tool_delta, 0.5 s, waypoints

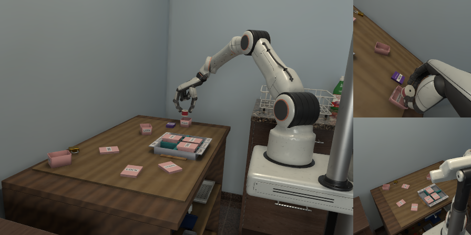R 64 350 1587, 0 100 1, -97 0 25, 35, tips 22 37 177, 33 93 178, 9 93 178, -14 58 86, -31 57 78. Base. Camera 459, 1 25 97, 100 -4 0

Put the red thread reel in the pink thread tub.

R500492536500500500485t501505499i500498499m500497499r500500500l500500500 B500500500
